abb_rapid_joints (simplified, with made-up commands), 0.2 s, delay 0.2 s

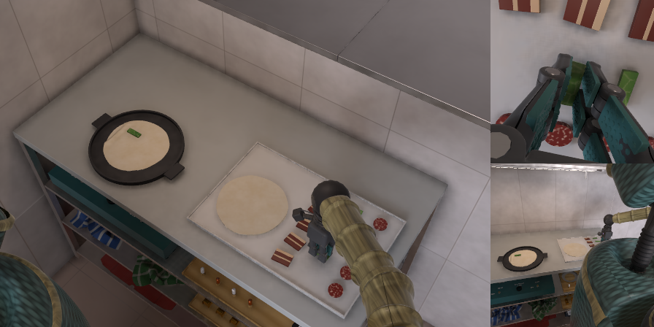R joints 123 53 43 109 -76 -66 -38, 702 -338 41, 0 0 -100, 99 -12 0, 13. Torso joints 552. Camera -17 -600 1340, 51 35 -78, 55 -83 -1
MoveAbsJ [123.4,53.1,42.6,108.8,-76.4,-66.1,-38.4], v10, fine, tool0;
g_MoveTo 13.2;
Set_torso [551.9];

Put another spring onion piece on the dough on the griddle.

MoveAbsJ [123.3,46.2,46.3,110.0,-73.1,-66.4,-32.6], v300, fine, tool0;
g_MoveTo 10.8;
Set_torso [552.9];
